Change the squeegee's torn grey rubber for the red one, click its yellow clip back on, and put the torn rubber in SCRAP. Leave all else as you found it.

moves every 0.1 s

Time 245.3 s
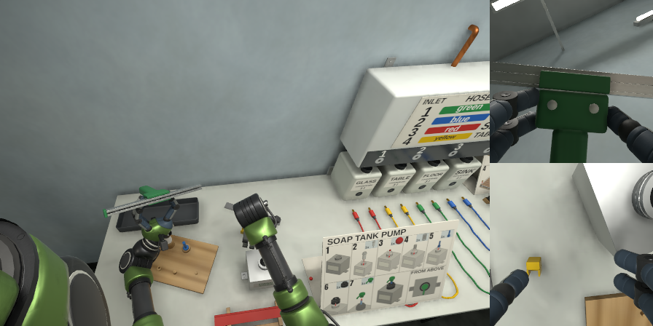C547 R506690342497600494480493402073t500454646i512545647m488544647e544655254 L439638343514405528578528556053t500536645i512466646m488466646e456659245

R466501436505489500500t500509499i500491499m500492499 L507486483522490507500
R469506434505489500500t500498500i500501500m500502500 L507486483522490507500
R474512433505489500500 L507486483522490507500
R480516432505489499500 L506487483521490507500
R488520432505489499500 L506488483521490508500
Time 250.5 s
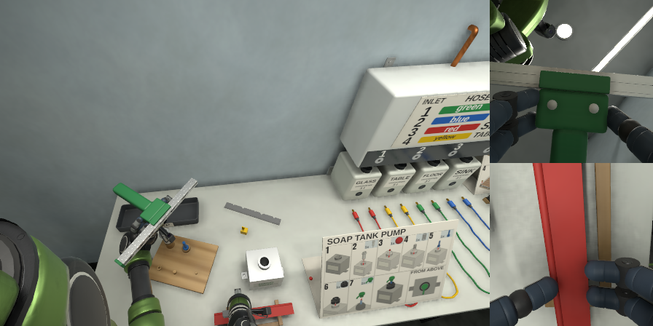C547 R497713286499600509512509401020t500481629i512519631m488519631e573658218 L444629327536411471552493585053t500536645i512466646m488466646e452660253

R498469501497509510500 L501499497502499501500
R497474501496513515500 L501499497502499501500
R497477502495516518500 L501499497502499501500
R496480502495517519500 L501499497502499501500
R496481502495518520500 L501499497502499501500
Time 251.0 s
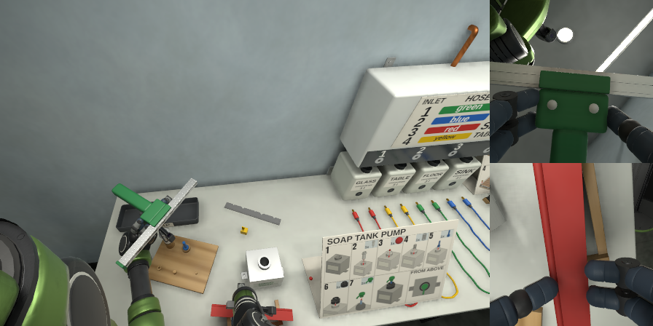C547 R496703287481598505495505400020t500481629i512519631m488519631e574657216 L444629326537412469551491586053t500536645i512466646m488466646e452660253

R496480503495518519500
R496478505495518520500 L501498497503499500500
R496477507495518520500
R497476509495519520500 L501499497503499501500
R497475510494519519500
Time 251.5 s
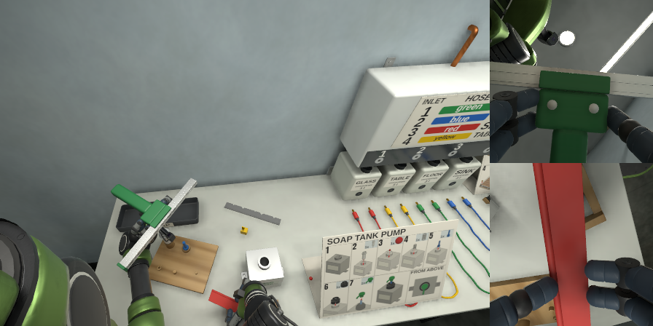C547 R494695290457590506471493405020t500481629i512519631m488519631e575657212 L445629326538414467550489586053t500536645i512466646m488466646e451660253

R496474510494518519500 L501499497502499501500
R496474510494518519500
R496473511494518519500 L501499497502499501500
R498472513494518519500
R498471515494518520500 L501499497502499501500
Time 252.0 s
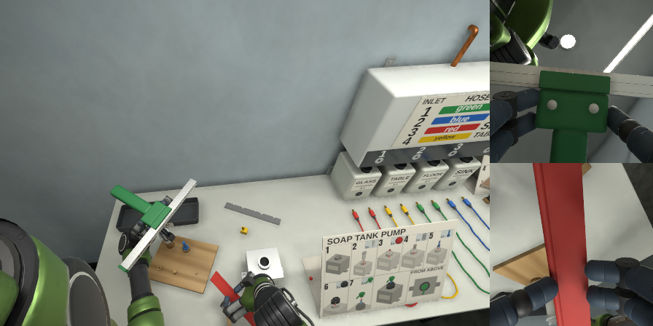C547 R492684294438577512453475415020t500481629i512519631m488519631e574657210 L445629325539415465549488586053t500536645i512466646m488466646e451660254

R499470517494519520500 L500499498502499501500
R499471517494519519500 L500499498503499501500
R500470517494519519500 L500499498
R500470517493518519500 L501499497
R501470519493518519500 L501499497502499500500
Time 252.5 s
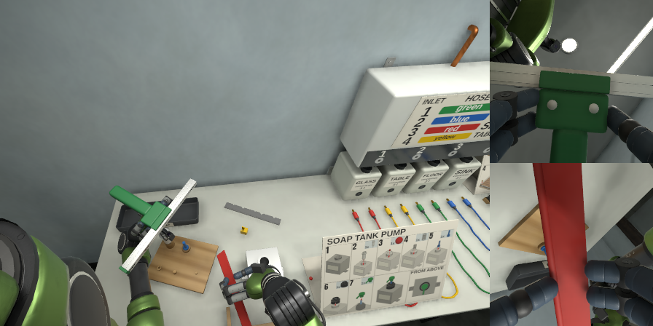C547 R491672301424561524442455432020t500481629i512519631m488519631e571657209 L445629325540416464548486586053t500536645i512466646m488466646e451660254

R502470520493518519500 L501499497502499501500
R504470521493518519500 L501499497503499501500
R504469521493518519500 L501499497
R505469521492518519500 L501499497502499501500
R505469522492518519500 L501499497502499501500
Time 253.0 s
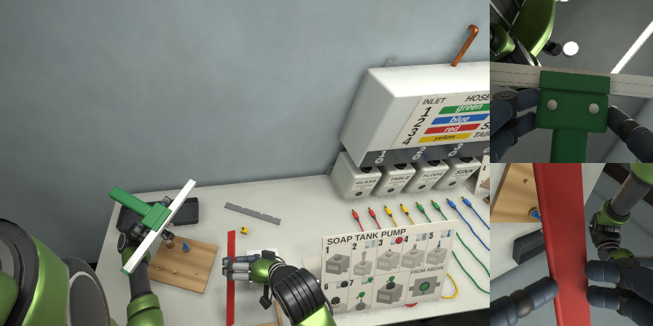C547 R492660310418543538443434452020t500481629i512519631m488519631e567658211 L445629324542417462548484587053t500536645i512466646m488466646e451660254

R506470522492518519500
R507470523492518519500 L501499497502499500500
R508471523492518519500 L501499497502499500500
R508471523492518519500t500507497m500494497 L501499497502499501500
R509472523491518519500 L501499497502499501500
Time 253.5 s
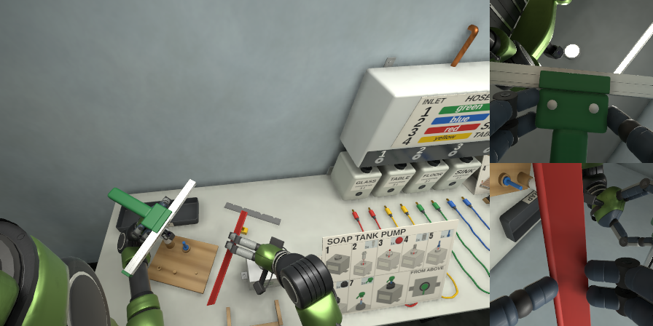C547 R494649320420527554453416473020t500481629i512519631m488519631e563659216 L445629323542419461546482587053t500536645i512466646m488466646e451660254

R509472523491518519500 L501499497502499501500
R510473523491518519500 L501499497502499501500
R510474523491518519500 L501499497502500501500
R511476523491518518500 L501498497502500501500
R511477523491517518500 L501498497503499501500
